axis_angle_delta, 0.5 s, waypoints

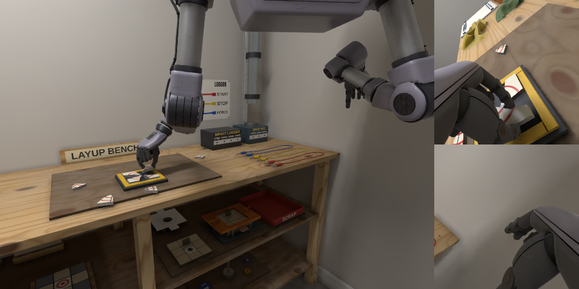R 329 -402 293, 20 -20 -96, 64 -71 28, 96, tips 15 -12 123, 26 105 124, 5 106 125, -16 106 122, -40 102 103. L 291 423 54, -1 3 -100, 50 -87 -3, 11, tips 15 -28 124, 22 -64 126, 5 -45 63, -12 -42 56, -28 -39 51. Base. Camera -583 233 338, 97 -8 -23, -9 -100 0

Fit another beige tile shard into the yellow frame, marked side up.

right position: 0.0 0.0 0.0
left position: 0.0 0.0 -0.5; rotation: -0.73 0.10 0.67 1.7; gripper: 0.0; thumb: 0.2 -1.1 -0.3; index: -0.1 1.2 -0.4; middle: 0.0 0.0 0.0; ring: 0.0 0.0 0.0; little: 0.0 0.0 0.0
base: 0.0 0.0 0.0
